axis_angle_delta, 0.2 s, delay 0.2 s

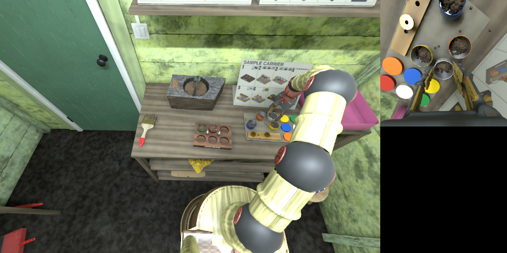R 650 -327 850, 0 0 -100, 84 54 0, 54. Base. Head 2 60. Camera 47 189 1719, 50 2 -87, 3 -100 0

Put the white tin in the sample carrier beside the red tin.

position: -0.4 1.3 3.7; rotation: 0.00 -0.30 0.95 0.3; gripper: 4.0
base: 0.0 0.0 0.0
